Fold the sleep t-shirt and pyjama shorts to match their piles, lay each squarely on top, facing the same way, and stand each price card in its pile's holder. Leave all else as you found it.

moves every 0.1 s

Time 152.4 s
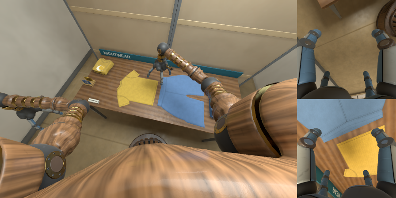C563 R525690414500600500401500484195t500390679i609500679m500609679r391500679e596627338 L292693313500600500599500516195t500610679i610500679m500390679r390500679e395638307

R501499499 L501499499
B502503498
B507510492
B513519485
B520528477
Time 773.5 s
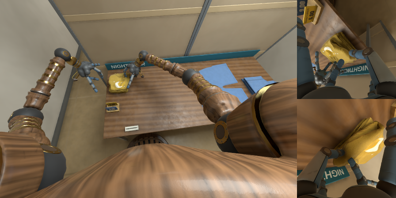C563 R448696413441581491419441499021t500479678i641500662m500520678r360500663e566622350 L390675392542591506410542486030t500525679i646500658m500475679r354500657e353617283

Ri501500499
hold
Ri501500499
Rr494500495
hold
hold
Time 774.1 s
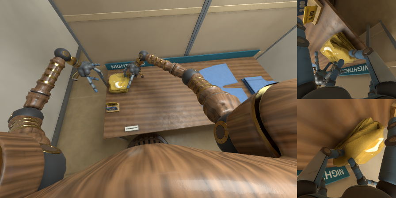C563 R448696413441581491419441499021t500479678i643500660m500520678r359500662e566622350 L390675392542591506410542486030t500525679i646500658m500475679r354500657e353617283

hold
hold
hold
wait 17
R500499499499501502500t500499500m500502501
R499498499499501503500t500498500i501500499m500503501r499500498
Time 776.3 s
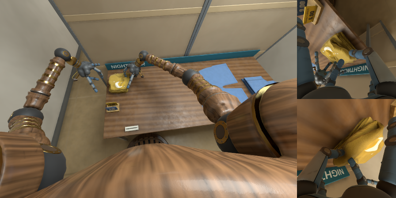C563 R448696413440579490420440500022t500478678i643500660m500520678r356500660e566622350 L390675392542591506410542486030t500525679i646500658m500475679r354500657e353617283

R499498498499501503500t500494501i502500498m500507501r498500498
R499498498499501503500t500497501i503500498m500505501r497500497
R499498499499501503500t500496501m500505501r497500497
R499498499499501503500t500499500m500501500r495500496
R499498498499501503500
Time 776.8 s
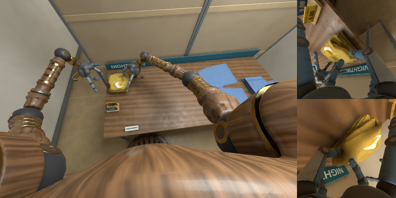C563 R447695413436576490423436503033t500473679i646500657m500526679r357500661e567625348 L390675392542591506410542486030t500525679i646500658m500475679r354500657e353617283

R499498498499501503500t500501500r496500496
R498497498499501503500t500508497i497500502m500490496r499500499
R498497498499501503500t500516492i494500505m500479489r503500502
R499497499499501503500t500523487i492500506m500468480r505500504
R499497499499501503500t500522486i492500506m500469478r507500505
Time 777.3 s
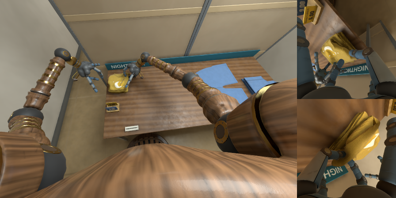C563 R445694413432572489427432506009t500485674i639500663m499513673r364500666e567627347 L390675392542591506410542486030t500525679i646500658m500475679r354500657e353617283

R499497499498501503500i492500506r505500504
R499497498498501504500i492500506r504500503e496500501
R499497498499500505500i492500505
R499498499499501505500i492500505r501500501
R499499499498501506500i492500505
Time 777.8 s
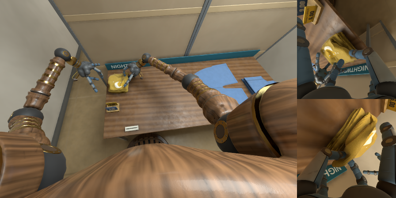C563 R444693412426566488433427509008t500485674i628500671m500513673r370500670e567628345 L390675392542591506410542486030t500525679i646500658m500475679r354500657e353617283

R499498498498501507500i492500505
R499498498498501508500i491500505
R499499498498501509500r501500500
R499499499498501510500t500517489
R499499499498501510500i497500501m500473480r502500501
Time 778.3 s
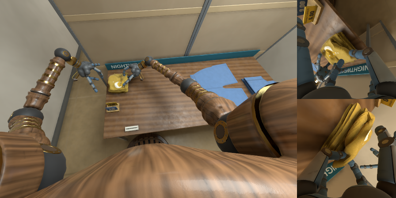C563 R442692412416553487446417513008t500486673i618500676m500514673r372500671e566634341 L390675392542591506410542486030t500525679i646500658m500475679r354500657e353617283

R500499499498500506500i497500501r505500503
Rr506500504
Rm500472479r505500503
Rr502500501
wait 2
Rr501500500
R501498498500500501500
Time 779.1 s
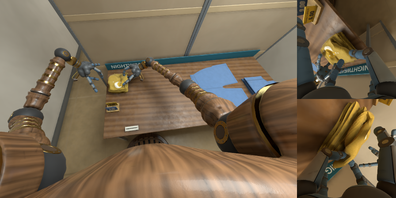C563 R442692412415550486448416515008t500486673i615500677m500514674r378500675e564635340 L390675392542591506410542486030t500525679i646500658m500475679r354500657e353617283

R500497498500500503500r502500501
R500497499500500503500t500514491m500476483r503500501
R500497499t500512493m500479486r504500501
R500496498t500510494i502500499m500481487r501500500
R500496498500499500500t500503499i513500493m500491495r488500494
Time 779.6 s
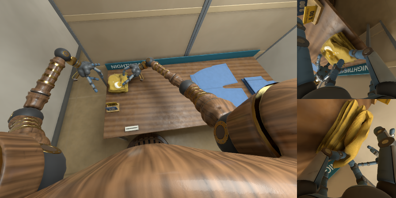C563 R441691412413547486451414515008t500486674i616500677m500514674r382500676e564636339 L390675392542591506410542486030t500525679i646500658m500475679r354500657e353617283

R500497499500499499500t500492503i517500491m500506502r483500490
R500498499500499498500t500488505i522500486m500513505r480500487
R500498499500500498500t500487504i519500487m500515505r484500489
R500498499500500498500t500489503i514500490m500513504r487500490
R501498498501499497500t500494501i508500494m500507501
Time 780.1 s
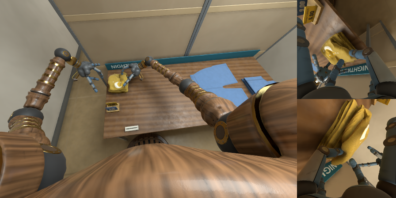C563 R441690412415550485448416514037t500471679i644500660m500528679r358500661e564634341 L390675392542591506410542486030t500525679i646500658m500475679r354500657e353617283

R501498498501499496500t500498500
R501498499500500497500t500499499m500502499
R500498499500500497500
R500499499501499496500t500498500m500502500
R501499499501499495500
